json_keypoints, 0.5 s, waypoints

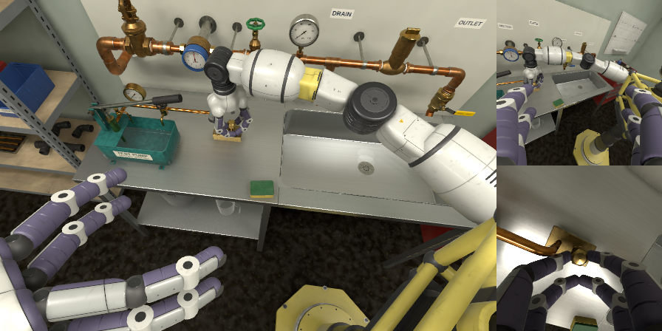R 943 -125 89, -1 -10 -99, -32 -94 10, 28, tips 29 -27 234, 29 27 234, -29 9 228, -29 -11 228. L 521 324 589, 7 -91 -41, -95 -18 24, 202, tips 29 117 235, 29 -117 234, -29 -117 234, -29 117 234. Camera 339 297 965, 40 -34 -85, -64 -77 1
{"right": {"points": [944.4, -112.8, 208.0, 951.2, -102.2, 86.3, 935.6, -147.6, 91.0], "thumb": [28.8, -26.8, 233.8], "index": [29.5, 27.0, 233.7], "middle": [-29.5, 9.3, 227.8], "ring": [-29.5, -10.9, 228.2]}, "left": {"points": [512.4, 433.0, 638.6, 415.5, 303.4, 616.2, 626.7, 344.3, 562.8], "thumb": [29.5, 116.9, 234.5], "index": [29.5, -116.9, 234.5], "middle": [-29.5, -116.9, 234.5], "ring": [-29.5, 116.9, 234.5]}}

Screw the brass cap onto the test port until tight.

{"right": {"points": [937.1, -125.9, 210.0, 937.3, -105.8, 87.2, 945.8, -170.7, 94.3], "thumb": [28.6, -35.9, 233.8], "index": [29.5, 36.9, 233.8], "middle": [-29.5, 27.7, 231.1], "ring": [-29.5, -27.9, 231.5]}, "left": {"points": [512.2, 433.2, 638.7, 415.4, 303.6, 616.3, 626.6, 344.5, 562.9]}}
